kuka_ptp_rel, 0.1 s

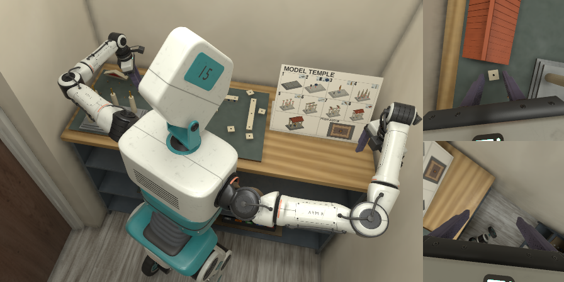R joints 124 70 -99 84 -85 111 -127, 442 -492 1119, 7 -6 -100, -64 -76 0, 128. L joints 56 86 -54 79 97 -84 -56, 421 569 923, 14 -15 -98, -74 -67 0, 49. Torso joints 360. Base. Camera -369 -391 2030, 51 34 -79, 57 -82 2

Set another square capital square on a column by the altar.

L: PTP_REL {A1 -0.39, A2 -0.05, A3 -0.21, A4 -0.05, A5 0.08, A6 0.59, A7 -0.10}
